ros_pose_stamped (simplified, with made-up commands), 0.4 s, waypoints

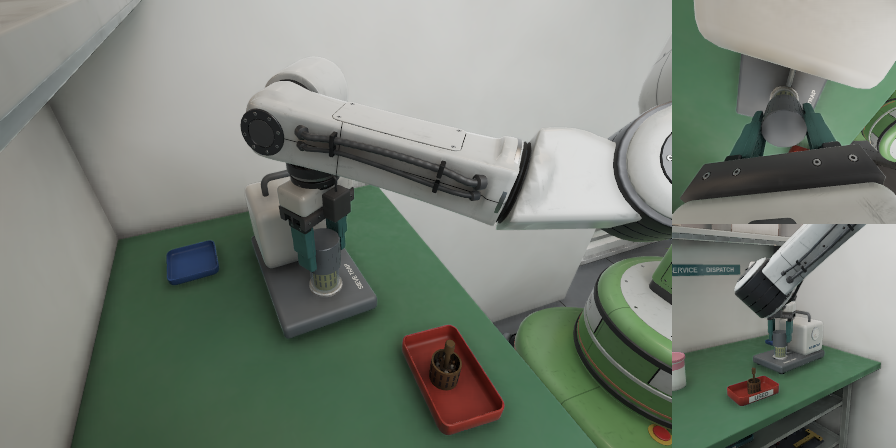R 794 -98 107, 0 0 -100, -86 -50 0, 52. Base. Camera 885 316 466, -21 -77 -60, -95 30 -5
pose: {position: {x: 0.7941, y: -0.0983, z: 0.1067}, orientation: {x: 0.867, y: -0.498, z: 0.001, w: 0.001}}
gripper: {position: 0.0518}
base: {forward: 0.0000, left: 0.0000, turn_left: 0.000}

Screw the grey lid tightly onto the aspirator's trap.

pose: {position: {x: 0.7942, y: -0.0982, z: 0.1058}, orientation: {x: 0.818, y: -0.576, z: 0.001, w: 0.001}}
gripper: {position: 0.0404}
base: {forward: 0.0002, left: -0.0001, turn_left: 0.000}
